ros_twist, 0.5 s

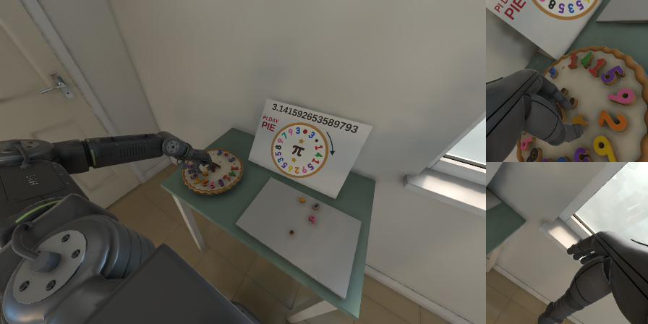R 521 -317 328, 0 0 -100, 100 0 0, 81, tips 13 -10 103, 18 89 104, 3 90 105, -11 90 102, -24 88 86. L 430 452 76, 0 0 -100, -95 31 0, 13, tips 13 -21 104, 13 -58 106, 5 -36 60, -8 -33 53, -18 -34 47. Base. Camera 120 47 588, 59 41 -69, 57 -82 0

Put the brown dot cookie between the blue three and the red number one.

right_twist: {linear: {x: 0.000, y: 0.000, z: 0.000}, angular: {x: 0.00, y: 0.00, z: 0.00}}
right_gripper: {position: 0.081}
right_thumb: {thumb_x: 0.000, thumb_y: 0.000, thumb_z: 0.000}
right_index: {index_x: 0.000, index_y: 0.000, index_z: 0.000}
right_middle: {middle_x: 0.000, middle_y: 0.000, middle_z: 0.000}
right_ring: {ring_x: 0.000, ring_y: 0.000, ring_z: 0.000}
right_little: {little_x: 0.000, little_y: 0.000, little_z: 0.000}
left_twist: {linear: {x: -0.005, y: -0.229, z: 0.014}, angular: {x: 0.00, y: 0.00, z: 0.00}}
left_gripper: {position: 0.013}
left_thumb: {thumb_x: 0.000, thumb_y: 0.000, thumb_z: 0.000}
left_index: {index_x: 0.000, index_y: 0.000, index_z: 0.000}
left_middle: {middle_x: 0.000, middle_y: 0.000, middle_z: 0.000}
left_ring: {ring_x: 0.000, ring_y: 0.000, ring_z: 0.005}
left_little: {little_x: 0.002, little_y: 0.002, little_z: 0.005}
cmd_vel: {linear: {x: 0.000, y: 0.000}, angular: {z: 0.000}}
